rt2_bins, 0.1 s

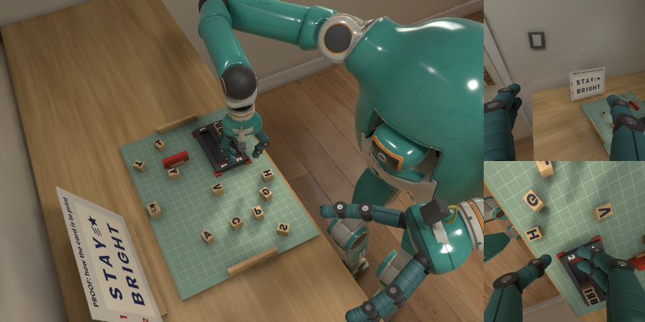R 341 -284 74, -1 -2 -100, 78 -62 0, 38, tips 0 -28 146, 12 27 146, -12 27 146. L 520 135 382, 77 -54 -35, -58 -82 0, 126, tips 0 75 145, 12 -74 147, -12 -74 147. Base. Camera 759 251 904, -38 -49 -78, -75 66 -5

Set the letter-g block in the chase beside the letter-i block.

0 132 146 127 129 128 97 177 128 128 128 128 128 128 128 128 128 128 128 128 128 128 128 0 128 128 128 128 128 128 128 128 128 128 128 128
